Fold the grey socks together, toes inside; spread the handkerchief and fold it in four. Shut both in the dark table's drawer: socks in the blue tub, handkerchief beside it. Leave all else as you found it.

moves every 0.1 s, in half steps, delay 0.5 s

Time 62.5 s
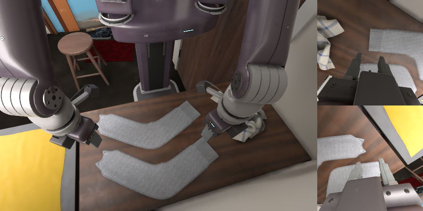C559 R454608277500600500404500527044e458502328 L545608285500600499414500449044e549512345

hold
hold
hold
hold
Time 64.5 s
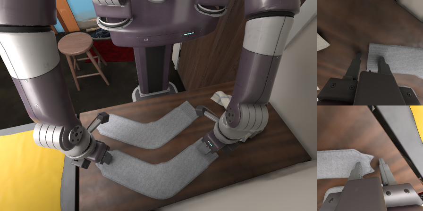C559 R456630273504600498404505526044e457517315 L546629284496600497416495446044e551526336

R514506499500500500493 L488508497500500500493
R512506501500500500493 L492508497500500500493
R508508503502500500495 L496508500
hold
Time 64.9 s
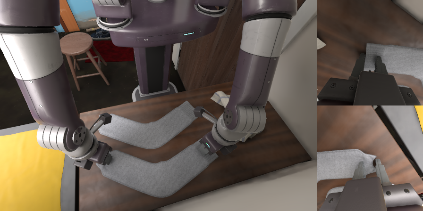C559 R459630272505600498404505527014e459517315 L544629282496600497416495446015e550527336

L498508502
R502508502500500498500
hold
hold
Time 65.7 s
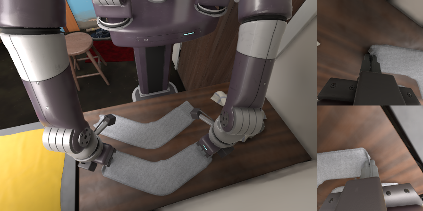C559 R461630272505600498404506527002e460517315 L542629281496600497416495446006e549528335

R475424534496498478500 L490424549489496519500
R469460544496494472500 L487458563484492525500
R470502550494494468500 L487500567484492527500
R476534552492496467500 L489534567484496527500
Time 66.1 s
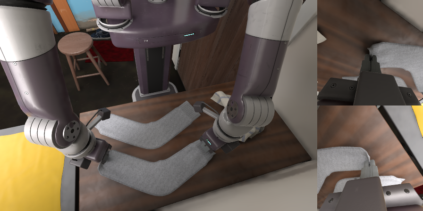C559 R460617273510599496404511527002e458507321 L541616283491599493416489447003e550515341

R484550553492498471500 L493550564484498523500
R490552553494500477500 L496554560487498519500
R492542552495500486500 L496544554491500513500
R493532548497500492500 L494532550493500508500
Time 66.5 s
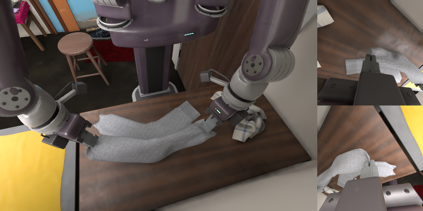C559 R454608282530595493408531523002e448500329 L539607295475595482422469446003e554501352

R495526546498500496500 L495526548496500506500
R495524548498500496500 L493526548496500506500
R495522548498500494500 L493524548498500506500
R493520544498500494500 L493522546498502506500
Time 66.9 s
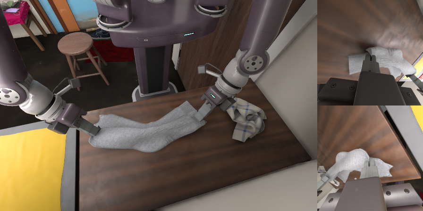C559 R451619294546588489414548521002e437507330 L537618308462588473428453449003e557507358

R496512526 L496514528
R499504510
hold
L502498502
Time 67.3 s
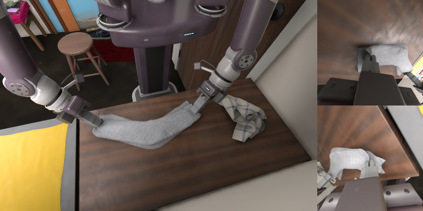C559 R449625304550586488417552520002e432510332 L535624318458586470430448450003e558512364

hold
hold
R502496504
L500498504
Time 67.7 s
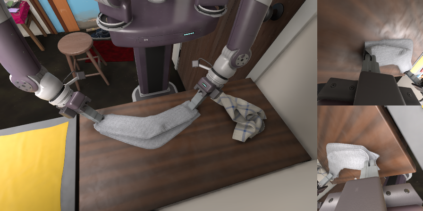C559 R448627307551585487417553520002e430512332 L535626321457585470431447451003e558514366

hold
hold
hold
hold
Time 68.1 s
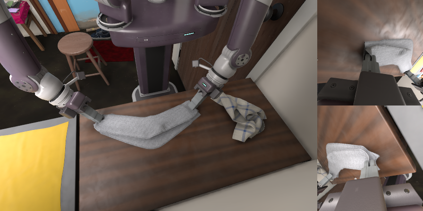C559 R448626307551585487417553520002e430512333 L535626321457585470431447451003e558514366

R508492501500500498518 L496492498498500500517
R514486499 L490486493
R508484501 L494484498
R498480504500500502503 L504482504500500500504
R494464504500498506500 L508466505502500496500
R496452504503498510509 L508454507507500492509
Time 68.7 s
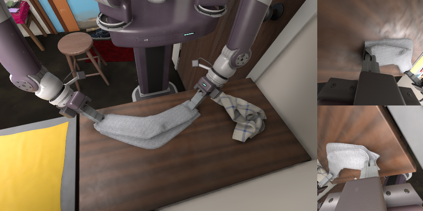C559 R449626307551585488417553520002e430511333 L534626321457585470431447451005e557513366

R496466506507498519500 L506464506513498485500
R496484504508500529509 L504482504518498477509
R498492502508500533500 L504492502520498473500
R498492502508500533509 L504492500520498473509
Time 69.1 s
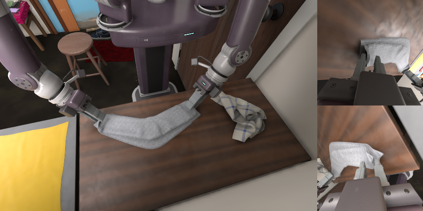C559 R449622307551585488417552520023e433506335 L534622321457585469430448451024e557509368

R498490502508500533500 L502490500520500473500
R498490504508500533510 L498490500518502475509
R498490504508500533500 L498490500516502475500
R500490502506500530500 L502490500516502475500
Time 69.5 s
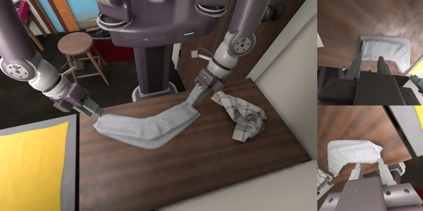C559 R448616308536593492409536522041e441498337 L535615322470593478425463445042e552499363

R500492500503500520500 L504492498511502483500
hold
L502498500500500498500
L502498502
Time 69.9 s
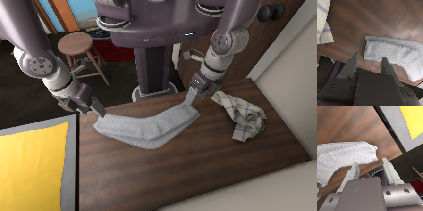C559 R448614308512599498403512523060e450493336 L535614322489599493420487442060e545494355

hold
R502502504 L502502502498500502500
R504526502499500490500 L500526502493500510500
R504552502495500480500 L500552502489500517500
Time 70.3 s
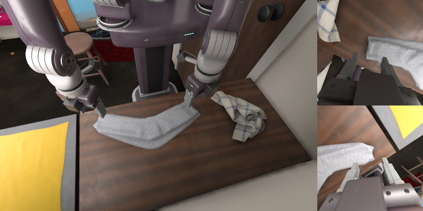C559 R448613307500600500403500523060e453492335 L535613322500600500418500442060e542495354

R500554500495502484500 L504554500491500511500
R498544502 L506544502
R500536504 L504536504
R502532502 L502534502
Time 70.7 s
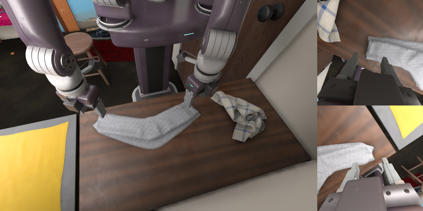C559 R448615307501600500403501523060e452494334 L535614322498600499418498442060e543496353

R508520501 L496522498
R514506497498500500480 L488506493498500500480
R520502497 L481502487
R525502494500498498473 L477502482500500502469
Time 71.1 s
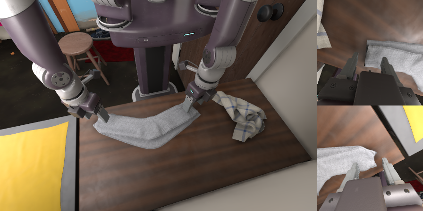C559 R448626307510599498403511524060e447503329 L535625322492599494419490443060e544504347

R523502494 L479500482
R520500495500500500490 L481500485498498502490
R514500497500500500490 L487502491498498502490
R508502499500500500495 L494502498500500500494
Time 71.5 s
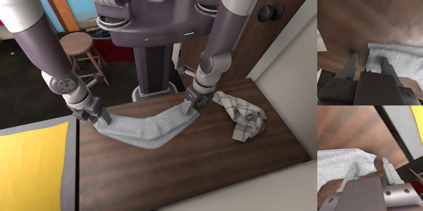C559 R450630307510599497403510524041e449506327 L534629322493600494419490443041e542507345

R506502500500500500495 L498502500500500500494
hold
hold
hold
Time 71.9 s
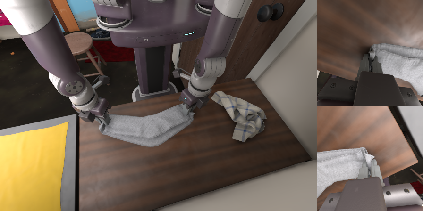C559 R454630306510599497403510523010e452506326 L530629318492599493419489442011e540507345

R500502502500500500490 L500502502502500500490
R510484499500500498500 L500502502500500504500
R526446496499496492500 L500500502493500510500
R547420493497496488500 L502496502491500513500
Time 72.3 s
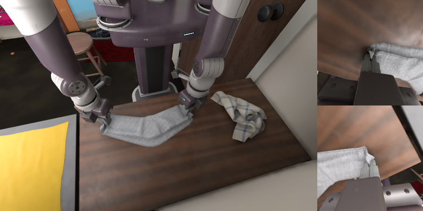C559 R455630306510599497403510523005e453506326 L529629318492599493419489442005e540507345

R563418490497496486500e516466525 L504494504489500515500e525504522
R577436487497496484500 L504494504487500515500
R589458484495498482500 L502496500487500515500
R591484484495500480500 L500496502491500515500
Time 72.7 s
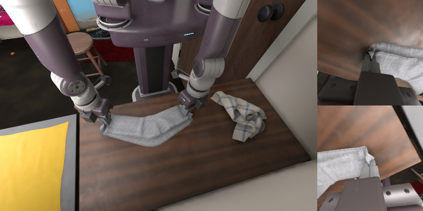C559 R456627305511599497403512523004e454502329 L529629318489599493419487442004e541507346

R583510484497500482500 L500496504493500512500
R571528485497500486500 L500498502493500508500
R557538490497500488500 L500498502496500506500
R543540493497500490500 L500498502498500504500
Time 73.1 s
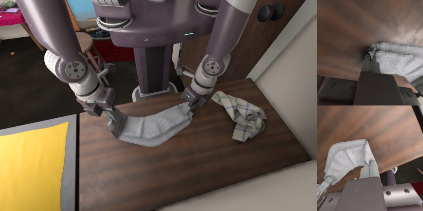C559 R471612302522597495405522520004e461493335 L529628317478596484421473444004e546509353

R528538496
R516530497498500496500
R506514498
hold
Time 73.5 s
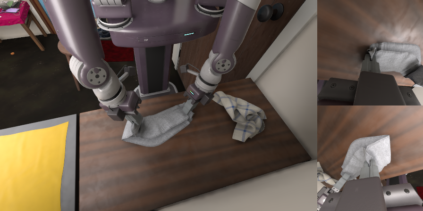C559 R488616299533594493408533520004e468500331 L529628317471593479424464446004e549510357

hold
hold
L500500502500500502500
hold
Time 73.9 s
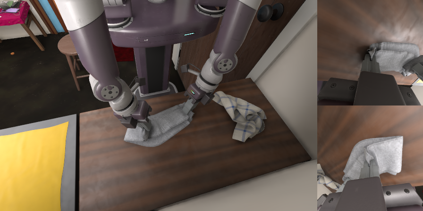C559 R494624298536593493409537519004e470506328 L529628317470593478424463446004e549510357

hold
hold
hold
hold
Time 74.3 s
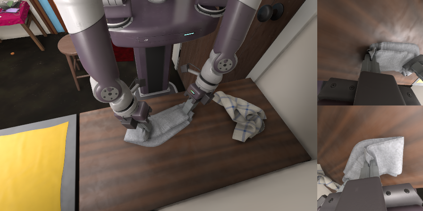C559 R494624298537593492409537519004e469506328 L529628318470593478424463446004e549511357

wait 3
R512494499500500500522
R522488498
R514484501 L502498502
R498476502
R486450503498498500500 L498496502
R472426502496492502504 L496492500500500498500
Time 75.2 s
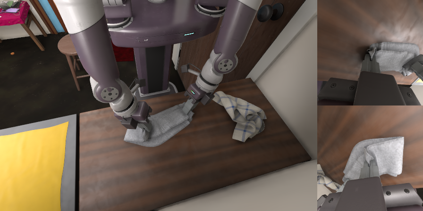C559 R495623298536593492409537519013e470505328 L529628318469593478425463446004e550511357

R444434504493474510500 L490476497502500496500
R414454504489454517503 L482462495504500494500
R400466503489444517500 L480458495505500492500
R398470501491444515504 L478456492505500492500
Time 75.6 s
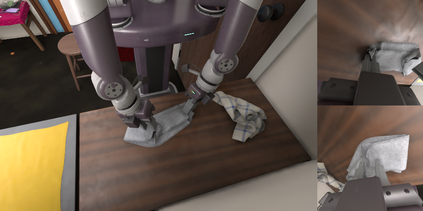C559 R495617297536593492409537518026e470500331 L529627318469593478425462446004e550510357

R398470503495444514500 L478456492506500494500
R398472503497442514503 L476458492506502494500
R401476505495442512500 L473460490505504492500
R407480505495440510500 L469462490505508490500
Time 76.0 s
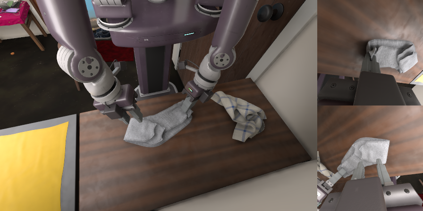C559 R478605298530595494405529488033e462491338 L526620317474595481423467445004e546503356

R421488504491440511500 L465466489505518486500
R434494503487438513500 L461470487507526482500
R440498502487438515500 L461474485507528480500
R442500502489440515500 L459478485507528480500
